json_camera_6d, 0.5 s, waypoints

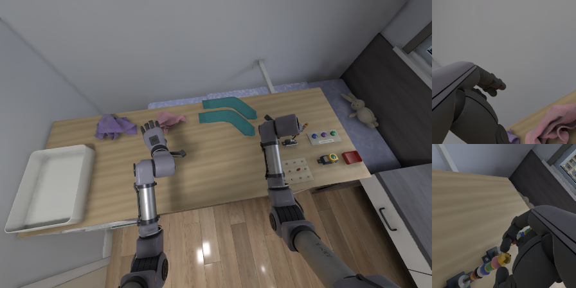R 317 -52 776, 0 44 90, 74 -60 30, 11, tips 15 28 108, 22 63 110, 5 45 63, -12 43 56, -28 40 51. L -262 -41 745, -30 -9 95, 31 93 18, 96, tips 15 12 123, 26 -105 124, 5 -106 125, -16 -106 122, -40 -102 103. Base. Camera 1673, 0 -43 -90
{"right": {"position": [0.317, -0.052, 0.776], "rotation": [-0.670, -0.667, 0.325, 0.742, -0.602, 0.295], "gripper": 0.011, "thumb": [0.015, 0.028, 0.108], "index": [0.022, 0.063, 0.110], "middle": [0.005, 0.045, 0.063], "ring": [-0.012, 0.043, 0.056], "little": [-0.028, 0.040, 0.051]}, "left": {"position": [-0.262, -0.041, 0.745], "rotation": [0.903, -0.348, 0.253, 0.309, 0.933, 0.183], "gripper": 0.096, "thumb": [0.015, 0.012, 0.123], "index": [0.026, -0.105, 0.124], "middle": [0.005, -0.106, 0.125], "ring": [-0.016, -0.106, 0.122], "little": [-0.040, -0.102, 0.103]}, "base": [0.000, 0.000, 0.000]}

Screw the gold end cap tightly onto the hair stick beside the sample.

{"right": {"position": [0.315, -0.056, 0.777], "rotation": [-0.967, 0.231, -0.111, -0.256, -0.873, 0.416], "gripper": 0.010, "thumb": [0.015, 0.029, 0.108], "index": [0.022, 0.063, 0.110], "middle": [0.005, 0.043, 0.074], "ring": [-0.011, 0.040, 0.066], "little": [-0.027, 0.038, 0.059]}, "left": {"position": [-0.262, -0.041, 0.745], "rotation": [0.902, -0.349, 0.253, 0.309, 0.933, 0.184], "gripper": 0.096, "thumb": [0.015, 0.012, 0.123], "index": [0.026, -0.105, 0.124], "middle": [0.005, -0.106, 0.125], "ring": [-0.016, -0.106, 0.122], "little": [-0.040, -0.102, 0.103]}, "base": [0.000, 0.000, 0.000]}
